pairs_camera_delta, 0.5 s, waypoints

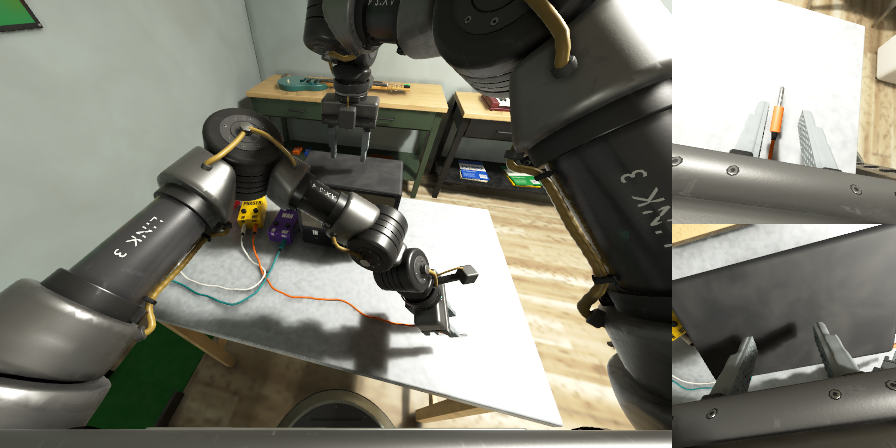R 29 -166 529, 0 69 72, 97 16 -15, 60. L 244 209 476, 64 63 45, -22 70 -68, 32. Base. Camera 550, 0 -69 -72

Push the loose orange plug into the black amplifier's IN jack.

R: position x=+2 y=+14 z=+14 rotation rx=+0.3 ry=+0.4 rz=+0.3 | L: position x=-2 y=+17 z=+20 rotation rx=+0.1 ry=-0.1 rz=+0.0
